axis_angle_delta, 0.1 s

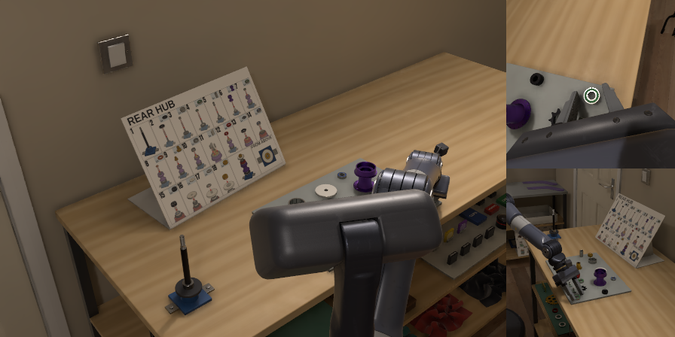R 429 -622 26, 33 -55 -76, -86 -51 0, 44. Base. Camera -343 462 938, 69 -48 -54, -60 -80 -4

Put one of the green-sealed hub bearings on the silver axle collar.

position: 0.0 0.0 0.0; gripper: 0.4
base: 0.0 0.0 0.0
